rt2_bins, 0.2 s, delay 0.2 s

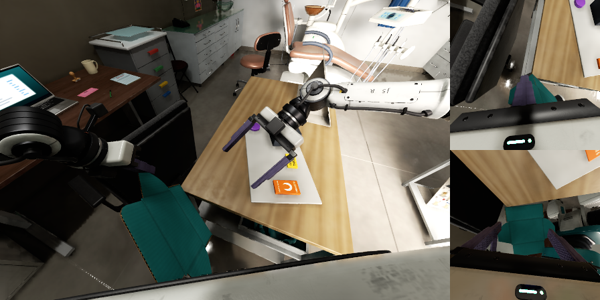R 387 -84 969, -27 71 -65, -88 -46 -14, 128. L 422 189 940, 31 -25 -92, -17 -96 20, 0. Base. Head -7 50. Camera 146 -9 1330, 64 -8 -76, -12 -99 0

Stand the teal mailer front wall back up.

0 129 145 128 128 150 114 0 128 128 128 128 128 128 255 128 128 128 128 128
